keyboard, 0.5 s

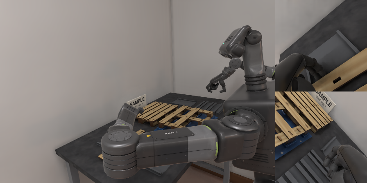R 490 376 1151, 0 100 0, -91 0 41, 27, tips 16 18 107, 16 76 108, 6 44 74, -10 40 66, -22 39 59. L -132 482 782, 0 100 0, 76 0 -65, 41, tips 15 -19 125, 23 -74 125, 7 -75 126, -10 -40 66, -21 -39 59. Base. Camera 502, -2 27 96, 100 8 0

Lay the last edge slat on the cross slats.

L> x9 thumb 0 -5 0 index 0 6 0 middle 0 4 0
